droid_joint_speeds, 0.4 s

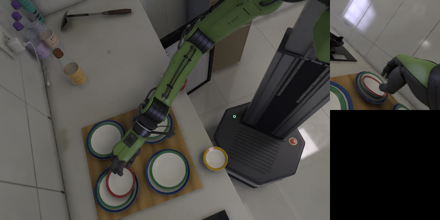R joints -4 36 89 -20 39, 554 -419 507, 53 -12 -84, 82 -18 54, 23, tips 15 28 124, 23 66 125, 6 66 126, -10 40 66. Torso joints 792. Base. Camera 570 -157 1254, -31 -29 -90, -48 87 -11

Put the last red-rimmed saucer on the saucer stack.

[-0.11, 0.02, -0.35, 0.83, -0.06, 0.76, 0.000, 0.000, 0.000, 0.000, 0.000, 0.000, 0.000, 0.000, 0.000, 0.000, 0.000, 0.000, 0.000, 0.000, 0.000, 0.000]
